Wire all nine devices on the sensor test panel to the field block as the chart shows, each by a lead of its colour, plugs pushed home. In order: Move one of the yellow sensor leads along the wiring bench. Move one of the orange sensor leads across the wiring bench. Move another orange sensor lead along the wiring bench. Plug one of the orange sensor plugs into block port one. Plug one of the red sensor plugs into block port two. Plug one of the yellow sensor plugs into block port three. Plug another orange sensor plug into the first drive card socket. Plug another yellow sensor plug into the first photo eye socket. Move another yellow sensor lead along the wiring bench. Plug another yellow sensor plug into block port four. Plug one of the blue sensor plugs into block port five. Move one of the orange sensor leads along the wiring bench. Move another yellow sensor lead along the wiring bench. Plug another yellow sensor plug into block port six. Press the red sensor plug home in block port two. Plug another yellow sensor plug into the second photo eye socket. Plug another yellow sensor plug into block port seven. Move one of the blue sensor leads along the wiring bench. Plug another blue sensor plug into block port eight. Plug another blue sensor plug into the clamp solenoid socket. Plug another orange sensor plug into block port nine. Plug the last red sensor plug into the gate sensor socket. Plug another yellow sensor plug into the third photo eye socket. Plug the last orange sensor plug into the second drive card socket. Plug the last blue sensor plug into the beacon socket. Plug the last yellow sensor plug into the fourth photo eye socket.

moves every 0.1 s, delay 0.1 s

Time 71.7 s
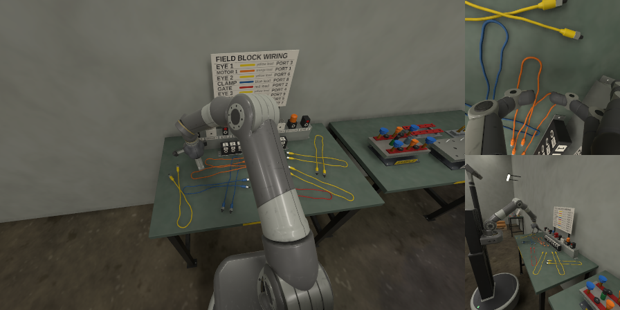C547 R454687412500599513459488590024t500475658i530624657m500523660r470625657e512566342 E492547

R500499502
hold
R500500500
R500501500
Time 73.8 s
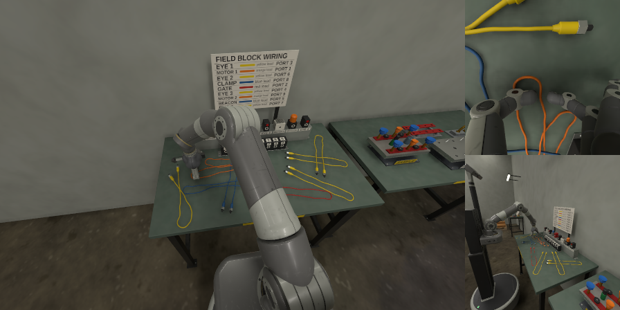C547 R450704409503599512484488598013t500480658i530621660m500517660r470621660e502575345 E492547

Rt500504500m500495500
Rt500504500m500495500
Rt500504500m500495500
Rt500505499m500495500
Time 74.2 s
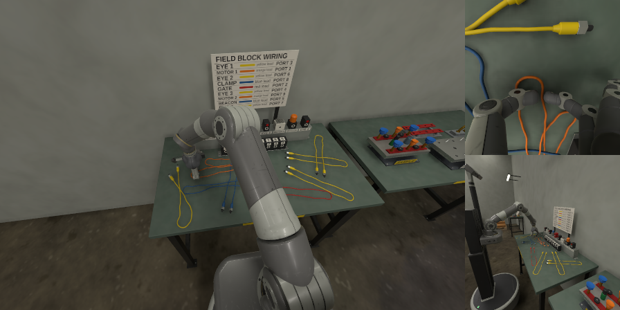C547 R450704409503599512484488598005t500483658i530621661m500511660r470621660e502575345 E492547

Rm500495500
Rt500505500m500495500
Rt500505500m500495500
Rt500505500
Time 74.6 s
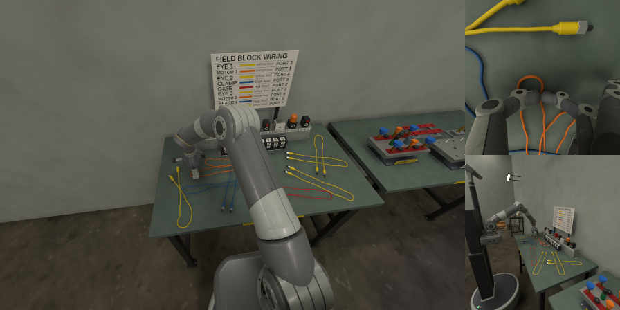C547 R450704409503599512484488598000t500486658i530621661m500507660r470621660e502575345 E492547

Rt500503498m500495497r500503497
Rt500509494i500501499m500486491r500500499
R501501500501500500500t500514491i500497502m500478485r500497503
R501498500503500500500t500515490i500494505m500476483r500494505
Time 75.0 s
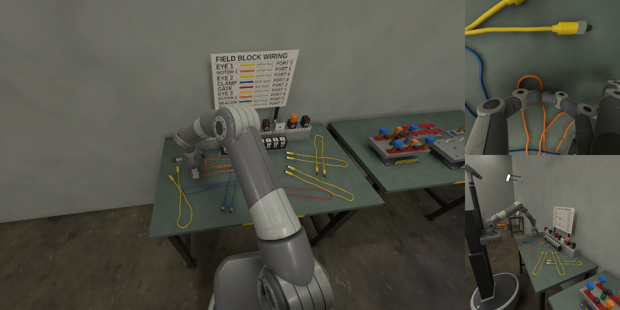C547 R450704409503599513484487598000t500487659i530618663m500506661r470618663e502574344 E492547

R500493500505500500500i500493505r500494505
R500487500507500501500t500516489i500495503r500493505
R500485500507500502500i500496503m500476482r500494504
R501489500505500501500i500493504r500496503
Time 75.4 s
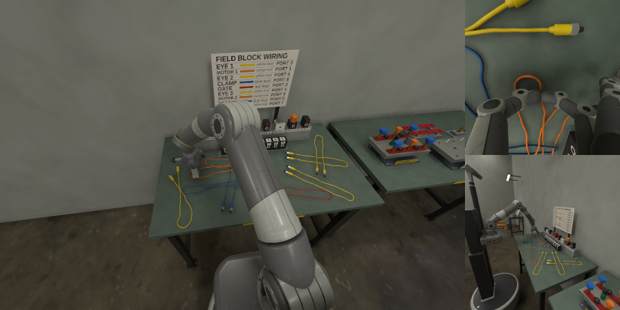C547 R450699409501598522485478596000t500487659i530610668m500505661r470610669e502568340 E492547

R500494500503500500500r500495503
Ri500497502
Ri500495502r500498501
Rr500497501
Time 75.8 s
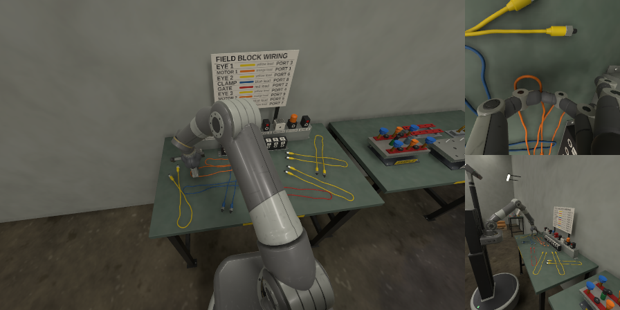C547 R450698409501597525485476596000t500487659i530602673m500505661r470605672e501566338 E492547

Ri500497502r500497502
R500496500500499500500i500495502r500496502
R501488500500498500500r500496502
R502477499500496500500i500498501r500498501
R502464498500494500500i500498501r500498501e517482491
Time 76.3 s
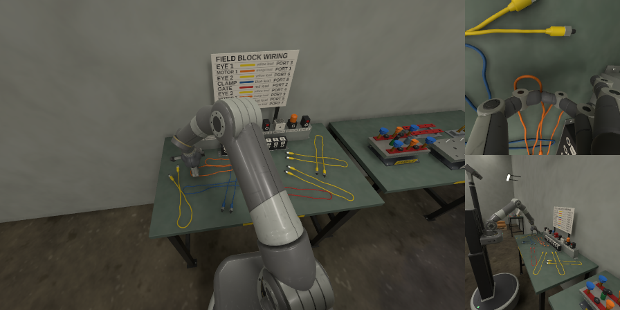C547 R451694409501597525482476595000t500487659i530596676m500505661r470600674e503563336 E492547

R502456497500493500500r500498501
R502452498500492500500
R503449497499493500500
R504448495r500498500
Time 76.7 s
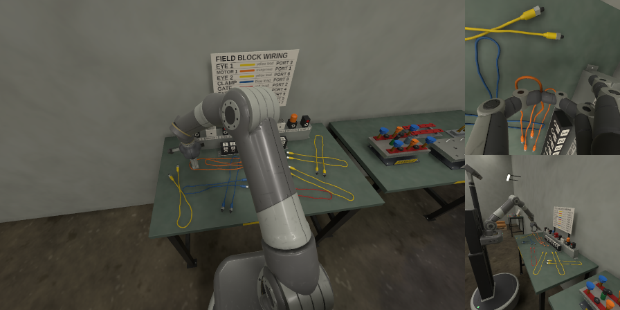C547 R451674408498597525472475593000t500487659i530595676m500505661r470599675e512553330 E492547

R505447494
R505446492500502499500r500498501
R505445490500504499500r500498501
R505445490499505500500
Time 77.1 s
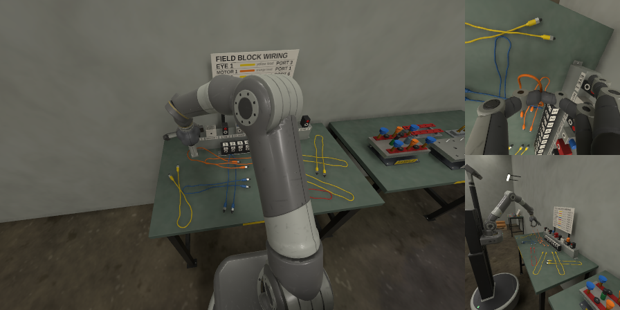C547 R454650405498597525472475593000t500487659i530595676m500504660r470597676e516543319 E492547

R506445491499505500500t500516489m500477483
R507445491499505500500
R506445490499505499500
R506445490500505499500e506491484
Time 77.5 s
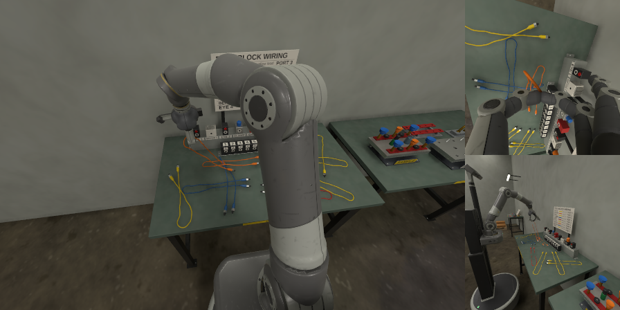C547 R456625401499597525479475595000t500488659i530595676m500504660r470595676e519536308 E492547

R506446491500505500500
R507448492499505500500
R505456492499504499500
R502470495
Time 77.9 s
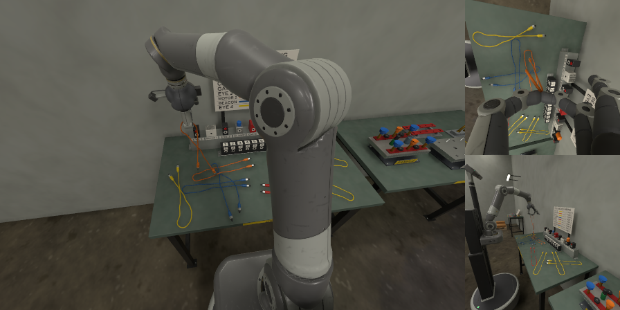C547 R459605397501597525485475596000t500488659i530595676m500504660r470595676e521533303 E492547

R501483498500502499500
hold
hold
hold
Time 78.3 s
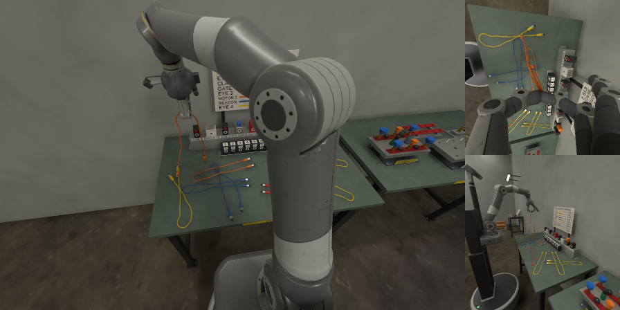C547 R460596395502597525488475596000t500488659i530595676m500504660r470595676e520533302 E492547

hold
hold
hold
hold
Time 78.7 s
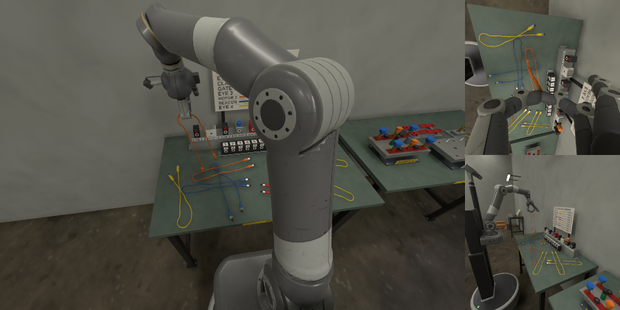C547 R460596395502597525488475596000t500488659i530595676m500504660r470595676e520533302 E492547

hold
hold
hold
hold
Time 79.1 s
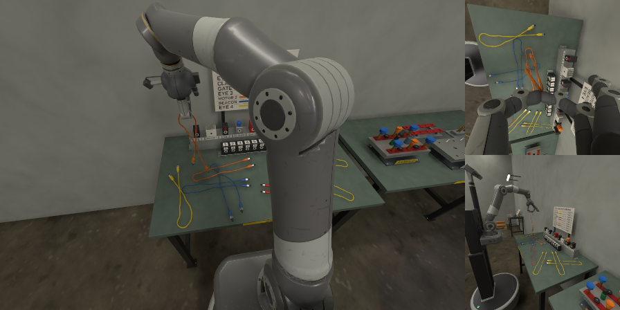C547 R460596395502597525488475596000t500488659i530595676m500504660r470595676e520533302 E492547

hold
hold
hold
hold
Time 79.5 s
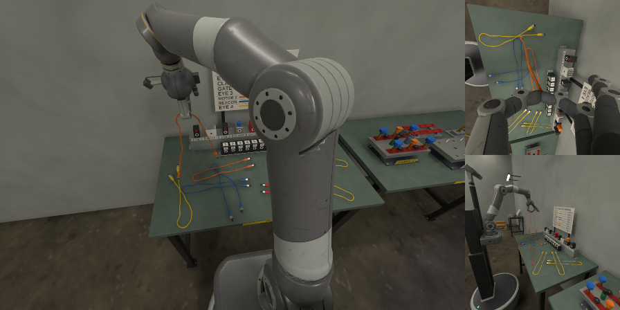C547 R460596395502597525488475596000t500488659i530595676m500504660r470595676e520533302 E492547

hold
hold
hold
hold
